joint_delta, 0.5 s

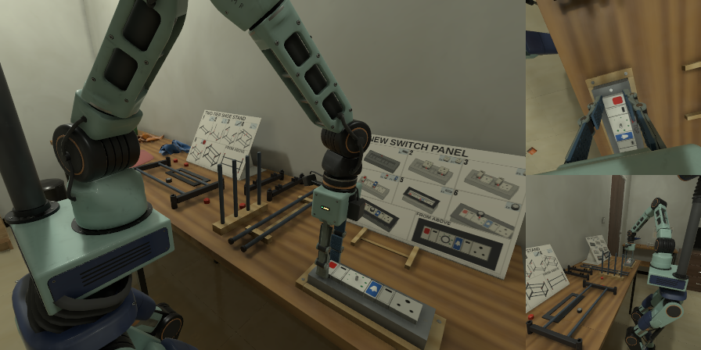R joints 74 35 28 110 -25 41 -120, 319 -359 64, 0 0 -100, 100 -1 0, 44. Torso joints 338. Base. Camera -124 -544 445, 71 61 -36, 65 -76 1

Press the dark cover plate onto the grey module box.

R505488506501507510495513 B500500500
